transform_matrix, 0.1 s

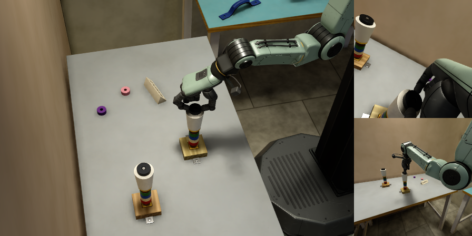R 629 56 1010, 0 1 -100, 94 -35 0, 20, tips 22 29 129, 23 83 130, 8 54 75, -14 52 67. Camera 1012 1035 2228, -20 -61 -77, -95 30 1
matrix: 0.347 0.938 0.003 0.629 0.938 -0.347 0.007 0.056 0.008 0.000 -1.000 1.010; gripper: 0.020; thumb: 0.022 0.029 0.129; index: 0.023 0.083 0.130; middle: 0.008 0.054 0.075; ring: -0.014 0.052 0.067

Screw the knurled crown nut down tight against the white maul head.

matrix: 0.606 0.796 0.003 0.629 0.796 -0.606 -0.003 0.056 0.000 0.004 -1.000 1.010; gripper: 0.005; thumb: 0.023 0.035 0.127; index: 0.024 0.075 0.128
